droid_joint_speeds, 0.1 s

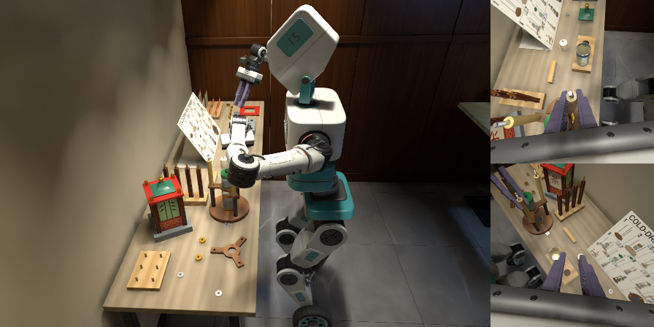R joints 125 86 -85 127 -64 89 3, 360 -279 367, 36 35 -87, 71 -71 0, 28. L joints 106 41 -93 129 -83 58 14, 356 4 250, 13 -49 -86, -97 -26 0, 19. Torso joints 338. Base. Camera 215 1249 1060, 7 -83 -56, -100 -6 -3

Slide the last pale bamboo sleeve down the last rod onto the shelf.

[0.00, 0.00, 0.00, 0.00, 0.00, 0.00, 0.00, 0.78, 0.00, 0.00, 0.00, 0.00, 0.00, 0.00, 0.00, 0.73, 0.000, 0.000, 0.000, 0.00]
